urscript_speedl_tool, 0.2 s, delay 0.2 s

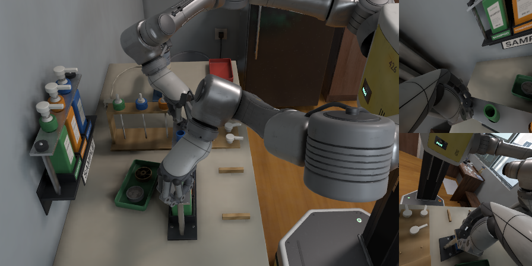R -62 680 830, -1 100 2, 75 2 -66, 17, tips 16 35 134, 26 68 135, 6 68 135, -11 44 69. L -57 679 578, 1 100 -1, 68 0 74, 21, tips 15 -31 134, 25 -68 135, 7 -67 135, -11 -43 71. Base. Camera 1638, -1 66 75, 100 2 0

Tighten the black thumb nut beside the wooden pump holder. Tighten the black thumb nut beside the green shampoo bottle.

speedl(in_tool([0.001, 0.003, 0.000, 0.01, 0.00, 1.88]), a=5) # right
rq_move(249) # right
set_thumb([0.000, 0.000, 0.000]) # right
set_index([-0.005, -0.003, -0.003]) # right
set_middle([0.000, 0.000, 0.000]) # right
set_ring([0.000, 0.000, -0.008]) # right
speedl(in_tool([-0.001, 0.003, -0.003, -0.02, -0.01, 1.92]), a=5) # left
rq_move(250) # left
set_thumb([0.000, 0.000, 0.000]) # left
set_index([-0.001, 0.005, -0.003]) # left
set_middle([0.000, 0.000, 0.000]) # left
set_ring([0.000, 0.000, -0.012]) # left
set_base([0.000, 0.000, 0.00])
